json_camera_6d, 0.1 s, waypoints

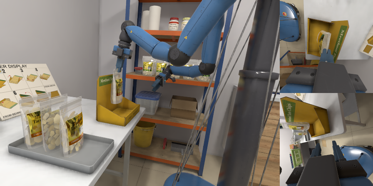R 104 -38 1131, -62 66 -43, 11 61 78, 40. L -118 -128 852, -26 93 25, -93 -31 20, 2. Base. Camera 1092, 8 -98 -21
{"right": {"position": [0.104, -0.038, 1.131], "rotation": [-0.777, -0.440, 0.451, 0.108, 0.613, 0.783], "gripper": 0.040}, "left": {"position": [-0.118, -0.128, 0.852], "rotation": [-0.262, 0.177, -0.949, -0.930, -0.311, 0.199], "gripper": 0.002}, "base": [0.000, 0.000, 0.000]}

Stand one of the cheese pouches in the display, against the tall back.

{"right": {"position": [0.104, -0.038, 1.131], "rotation": [-0.779, -0.437, 0.450, 0.108, 0.613, 0.783], "gripper": 0.040}, "left": {"position": [-0.118, -0.107, 0.934], "rotation": [-0.265, 0.181, -0.947, -0.929, -0.311, 0.200], "gripper": 0.001}, "base": [0.000, 0.000, 0.000]}
